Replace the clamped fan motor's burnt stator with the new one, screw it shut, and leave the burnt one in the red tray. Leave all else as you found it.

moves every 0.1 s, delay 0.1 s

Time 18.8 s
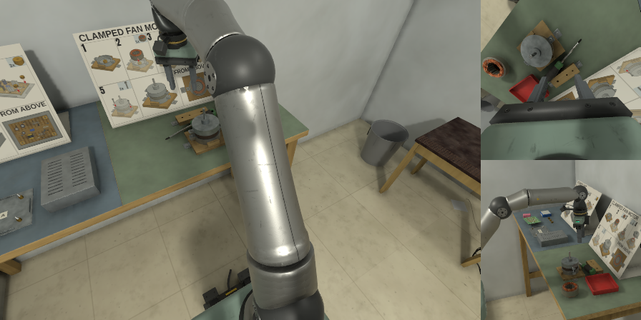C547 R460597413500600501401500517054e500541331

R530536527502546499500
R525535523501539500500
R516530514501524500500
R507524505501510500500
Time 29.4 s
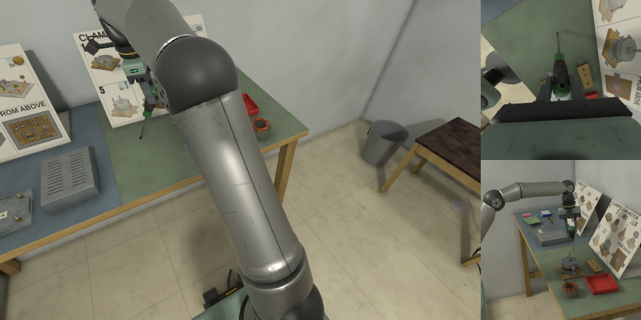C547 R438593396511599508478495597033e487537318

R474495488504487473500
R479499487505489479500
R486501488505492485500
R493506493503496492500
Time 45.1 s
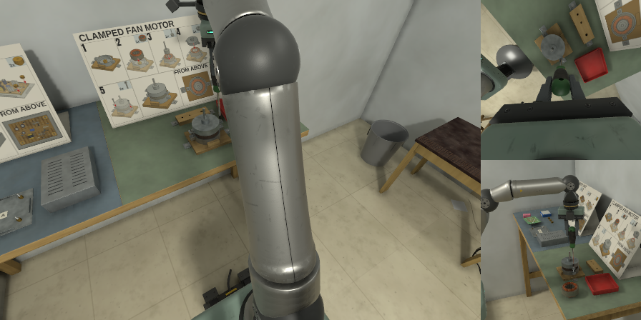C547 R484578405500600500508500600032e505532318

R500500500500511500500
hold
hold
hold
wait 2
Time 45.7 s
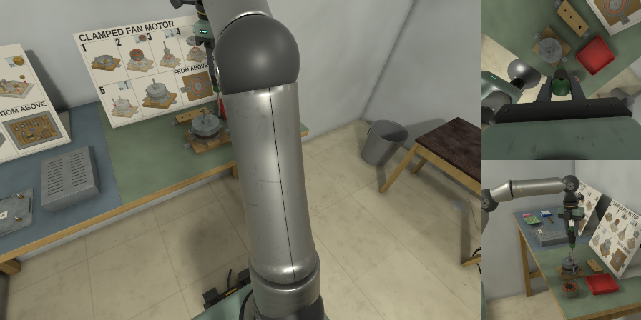C547 R484578405500600500527500596032e505532318

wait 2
R500504500
R500507500500496500500
R500505499500476500500
R500502499500455500500
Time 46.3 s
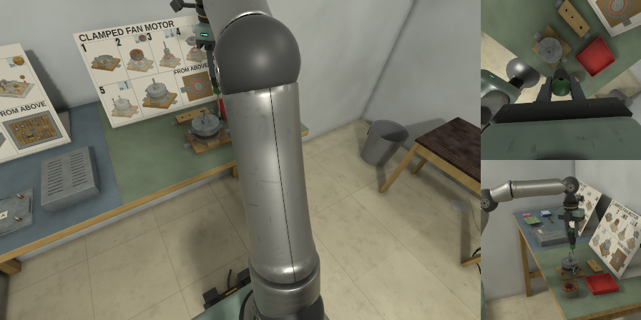C547 R484579405500600500519500598032e505532318

R500502500500445500500
R500502500500443500500
R500502500500443500500
R500502500500443500500
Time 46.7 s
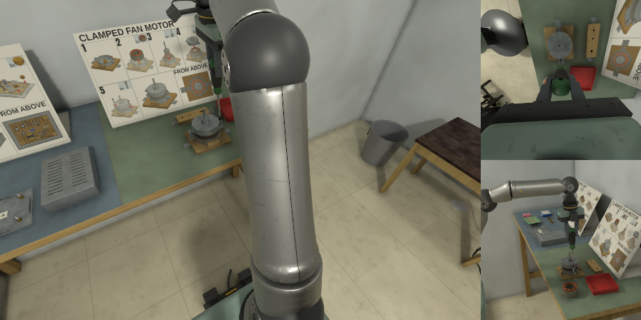C547 R484579405500600501441500581032e508531318

R500502500500443500500
R500502500500443500500
R500502500500443500500
R500502500500443500500
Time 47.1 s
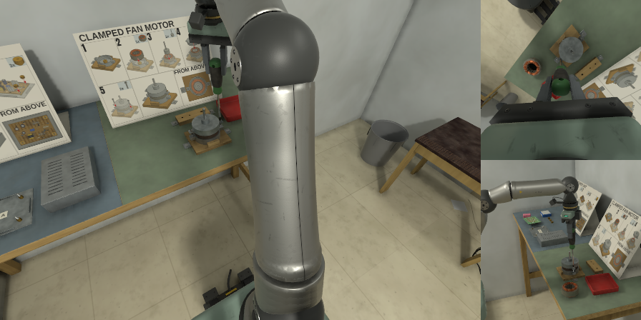C547 R484579405500600501400500507032e510531319

R500502500500443500500
R500502500500443500500
R500502500500443500500
R500502500500442500500
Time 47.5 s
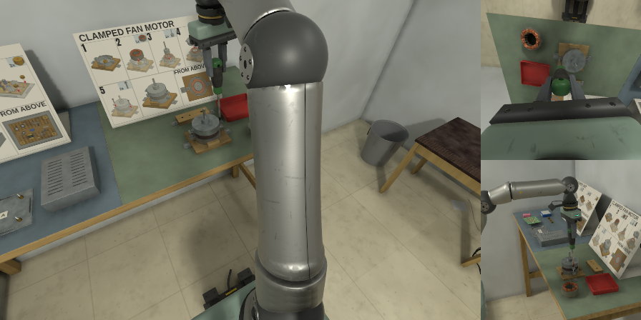C547 R484579405500600501431500428032e513531320

R500502500500442500500
R500502500500443500500e511502505
R500502501499443500500
R501502501499443500500
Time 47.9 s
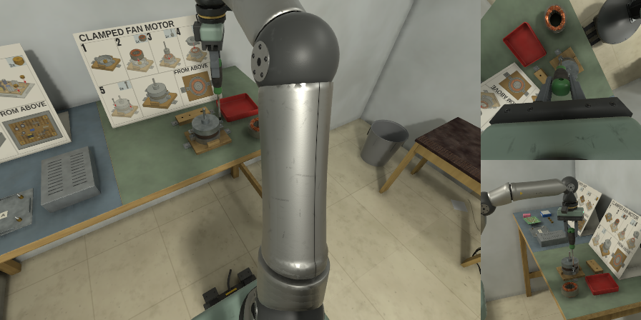C547 R484579405500600501511501401032e516532321

R500502500500443500500
R500502500500443500500
R500502500500443500500
R501501500500446500500
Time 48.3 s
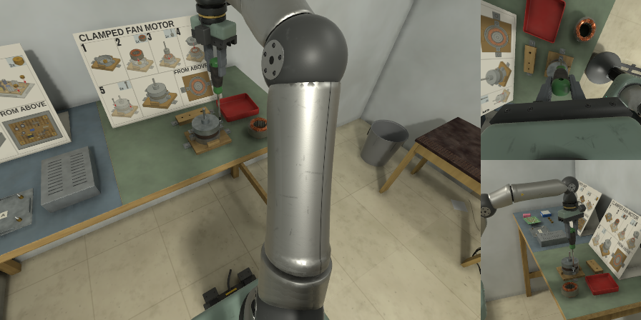C547 R484579405500600500583500444032e520533323

R500498500500467500500
R500494500499493500500
R500494500500522500500
R500498500500545500500
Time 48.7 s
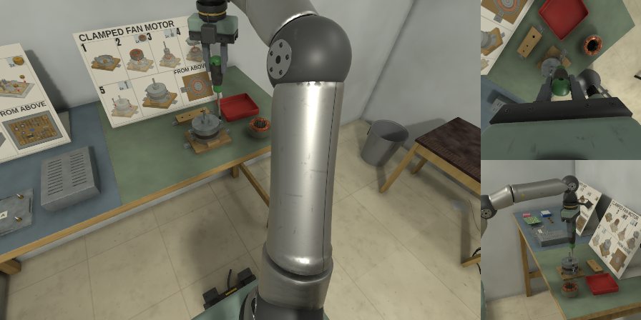C547 R484578405500600500597500474032e521534324

R500499499500555500500
R500500500500556500500
R500500500500556500500
R500500500499557500500
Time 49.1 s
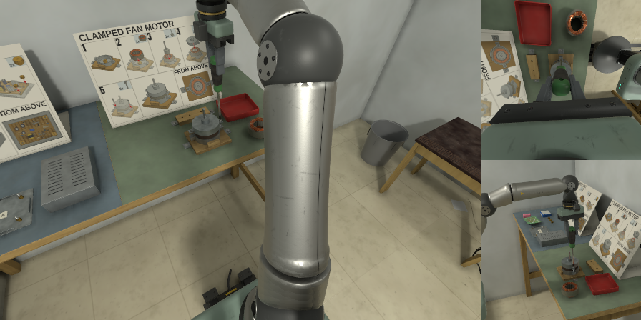C547 R484578405500600500546500411032e518532322

R500499499499557500500
R500500500500556500500
R499499500500556500500
R500500500500556500500
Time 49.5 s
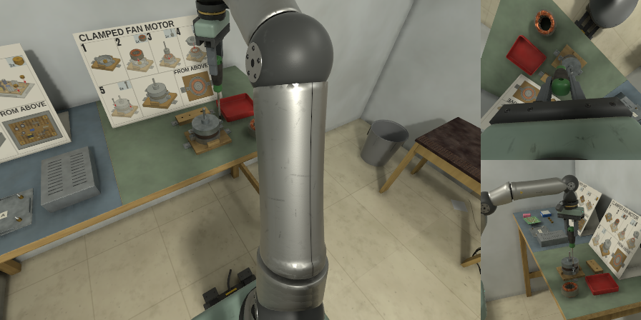C547 R484578405500600500462500408032e515532321

R500500500500556500500
R500500500500557500500
R499500500500557501500
R499500500500556501500
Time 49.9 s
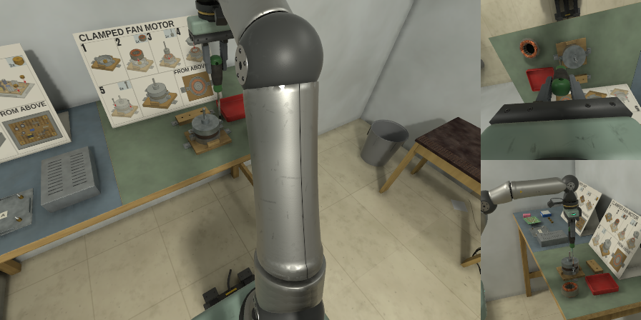C547 R484578405500600500405500470032e512532320

R500499500499557500500
R500500500499557500500e497500500
R500500500500556500500
R501499501500556500500
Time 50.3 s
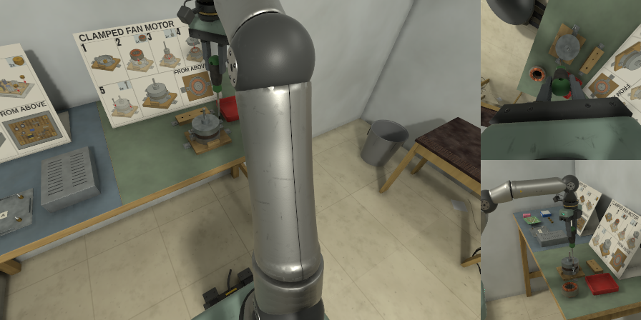C547 R484578405500600500416500554032e509532319

R500500501500557500500
R500500500500557500500
R500500500500556500500
R500500500500553500500
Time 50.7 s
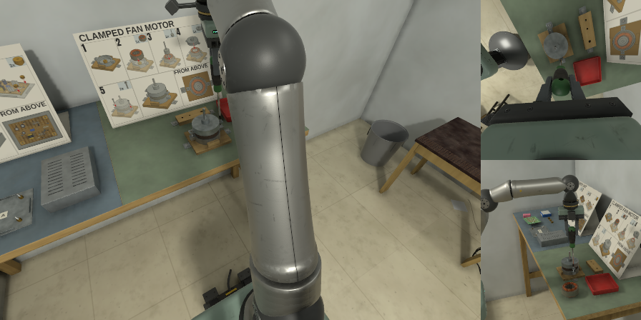C547 R484578405500600500487500599032e507532318

R500500500500533500500
hold
hold
R500499500500500500500
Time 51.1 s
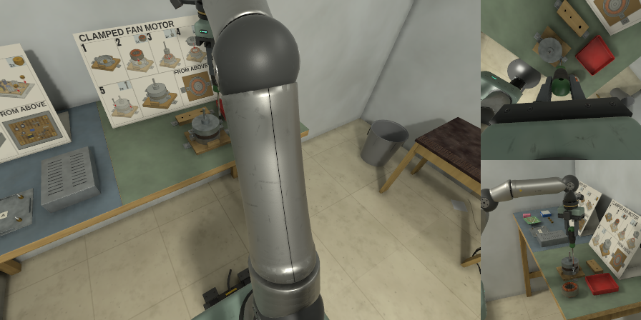C547 R484578405500600500527500596032e505532318

hold
R500501500
R500505500
R500507501500496500500
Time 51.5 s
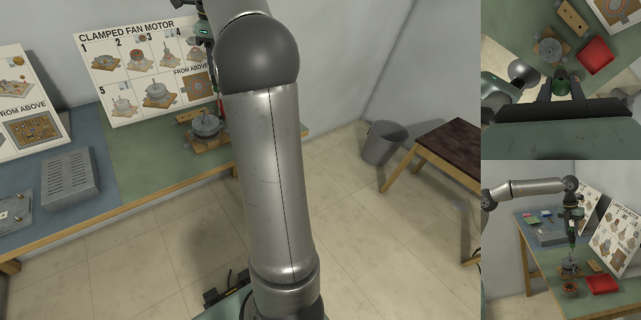C547 R484578405500600500527500596032e505532318

R500505500500476500500
R500502500500455500500
R500502500500445500500
R500502500500443500500
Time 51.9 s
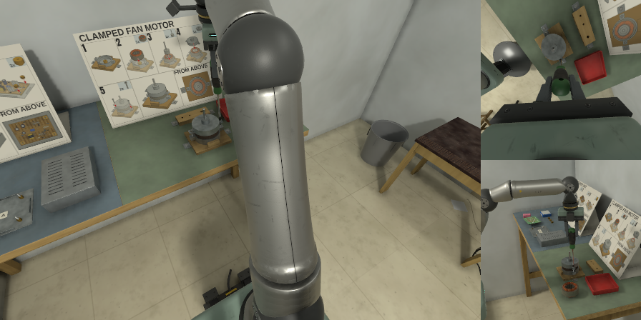C547 R484579405500600500481500598032e506532318

R500502500500443500500
R500502500500443500500
R500502500500442500500
R500502500500442500500
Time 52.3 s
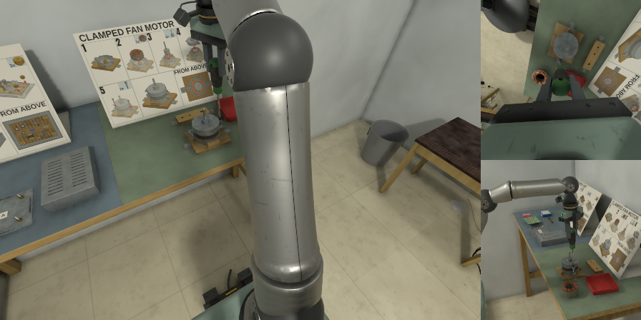C547 R484579405500600500413500549032e509531319

R500502500500443499500
R500502500500443500500
R500502500500442500500e510501503
R500502500500442500500
